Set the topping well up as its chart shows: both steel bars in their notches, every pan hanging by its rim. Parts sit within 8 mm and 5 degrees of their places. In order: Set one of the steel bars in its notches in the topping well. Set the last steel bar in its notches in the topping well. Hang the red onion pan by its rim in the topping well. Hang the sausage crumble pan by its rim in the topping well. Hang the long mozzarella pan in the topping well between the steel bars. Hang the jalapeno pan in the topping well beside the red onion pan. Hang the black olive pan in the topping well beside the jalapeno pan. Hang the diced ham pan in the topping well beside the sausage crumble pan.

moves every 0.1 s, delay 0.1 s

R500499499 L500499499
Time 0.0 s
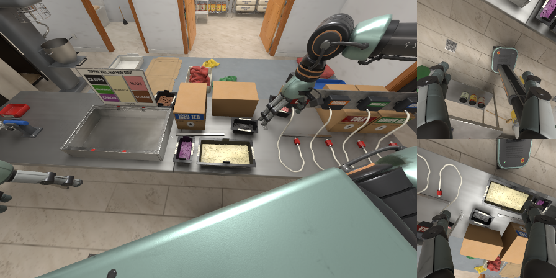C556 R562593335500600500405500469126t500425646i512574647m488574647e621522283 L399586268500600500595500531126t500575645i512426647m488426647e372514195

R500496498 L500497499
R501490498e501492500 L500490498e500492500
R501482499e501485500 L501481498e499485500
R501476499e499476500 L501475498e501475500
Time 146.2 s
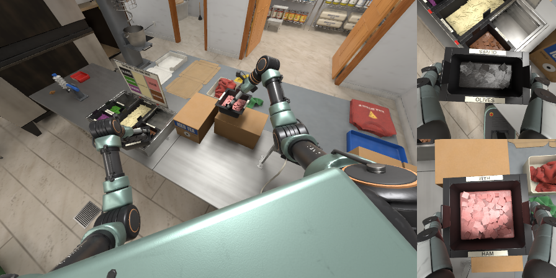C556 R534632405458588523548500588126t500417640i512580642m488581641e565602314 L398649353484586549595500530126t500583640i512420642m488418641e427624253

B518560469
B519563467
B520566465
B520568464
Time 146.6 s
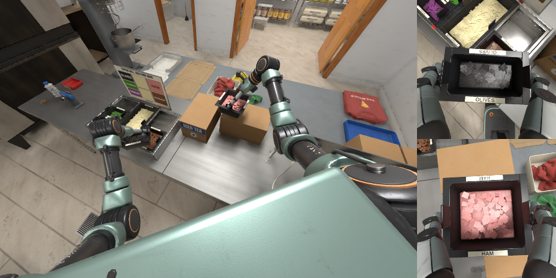C556 R534632405458588523548500588126t500417640i512580642m488581641e568602315 L398649353484586549595500530126t500583640i512420642m488418641e431624252

B521569464
B521569464
B522570463
B523573461
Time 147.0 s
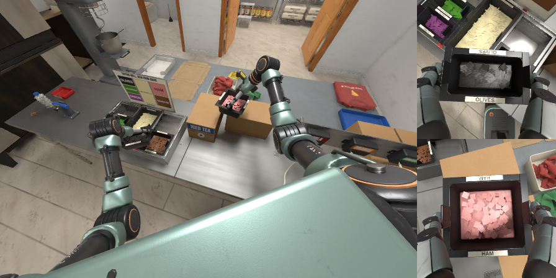C556 R534632405458588523548499588126t500417640i512580642m488581641e566602314 L398649353484586549595500530126t500583640i512420642m488418641e427624253

B523573462
B522573462
B522574461
B522573462
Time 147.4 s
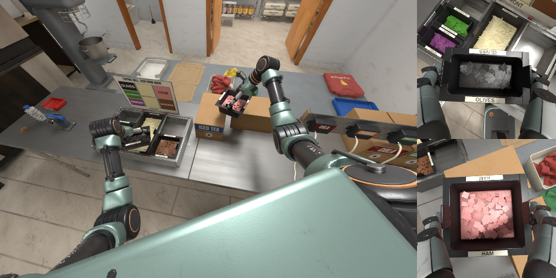C556 R534632405458588523548500588126t500417640i512580642m488581641e565602313 L398649353484586549595500530126t500583640i512419642m488418641e427624253

B523574462
B522572462
B522572462
B522571463
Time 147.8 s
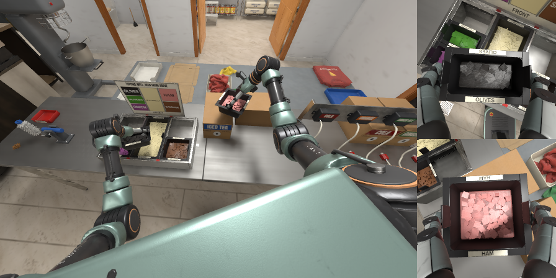C556 R534632405458588523548499588126t500417640i512580642m488581641e565602314 L398649353484586549595500530126t500583640i512420642m488418641e427624253

B521568464
B520566465
B519565466
B518562468
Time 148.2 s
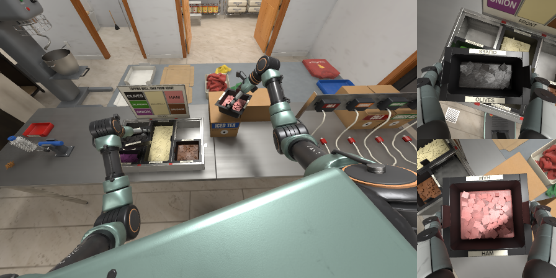C556 R534632405458588523548499588126t500417640i512580642m488581641e568602315 L398649353484586549595500530126t500583640i512420642m488418641e431624252

B518560469
B517556470
B517555471
B515551473
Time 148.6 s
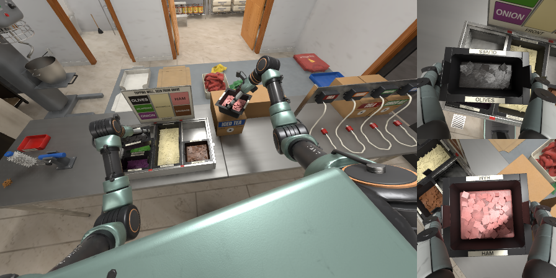C556 R534632405458588523548499588126t500417640i512580642m488581641e566602314 L398649353484586549595500530126t500583640i512420642m488418641e429624253

B514548475
B513545476
B512540479
Rt500523508i500484506m500484506 B511538480
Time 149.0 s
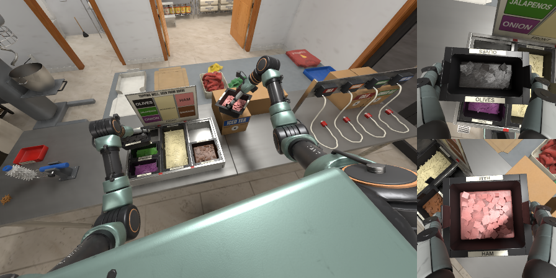C556 R534632405458588523548499588126t500417640i512580642m488581641e567602314 L398649353484586549595500530126t500583640i512420642m488418641e430624252

B509534483
B508529485
B507525487
B506521489
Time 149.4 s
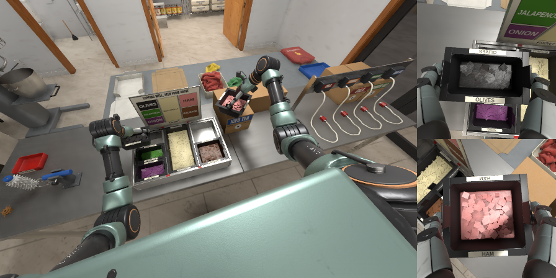C556 R534632405458588523548499588126t500418640i512581642m488582641e569602315 L398649353484586549595500530126t500583640i512419642m488418641e432624252

B505517491
B504513493
B502508495
hold
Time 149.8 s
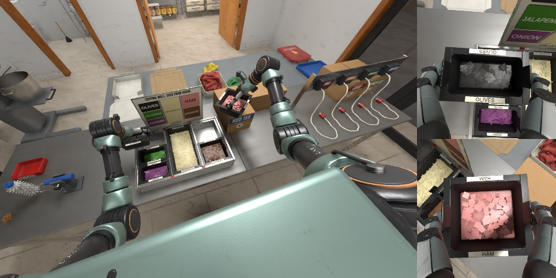C556 R534632405458588523548499588126t500418640i512581642m488582641e569602314 L398649353484586549595500530126t500583640i512419642m488418641e431624252

hold
hold
hold
hold
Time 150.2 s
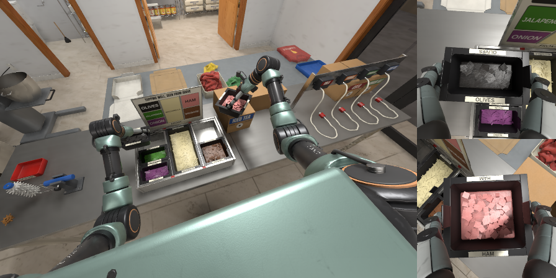C556 R534632405458588523548500588126t500418640i512581642m488582641e568602315 L398649353484586549595500530126t500583640i512420642m488418641e430624252

hold
hold
hold
hold
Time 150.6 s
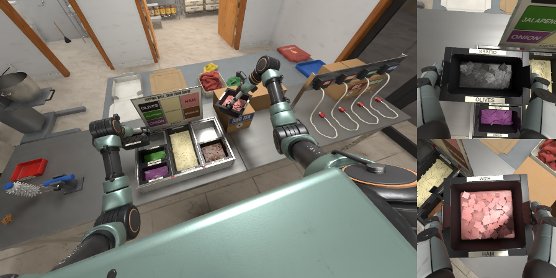C556 R534632405458588523548499588126t500418640i512581642m488582641e568602314 L398649353484586549595500530126t500583640i512419642m488418641e431624252

hold
R494498492500503500500i500482506m500482507 L501499500
R486500486500508500500 L502501502t500479508i500516506m500521508
R477503479500512500500 L503503505
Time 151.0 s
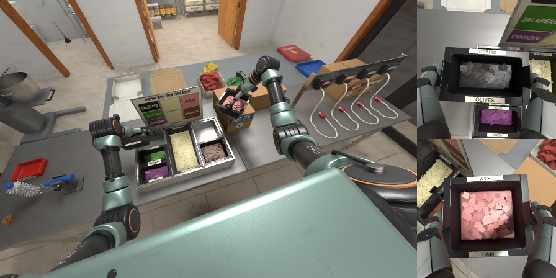C556 R531632402459588525552500585126t500418640i512581642m488582641e567605312 L399649354484586549595500530126t500583640i512420642m488418641e431623252

R470506475501516500500 L504506507
R465510474501518501500 L507508510
R464512476500518501500 L508509513501500500500
R465515480500517501500 L509510515
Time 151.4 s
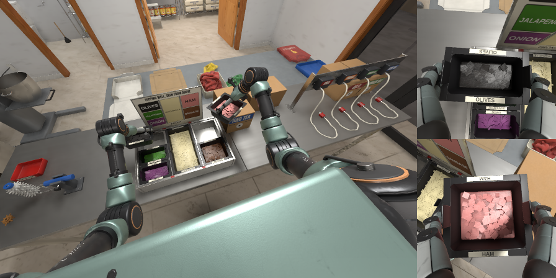C556 R520636395465587535570499572126t500418640i512580642m488582641e559616302 L401653358484586549595500530126t500583640i512420642m488418641e434622256

R464519482500518500500 L509511516
R464523486500518500500 L509510515
R464526490500518500500 L508509513501500500500
R466532495500517500500 L507507510
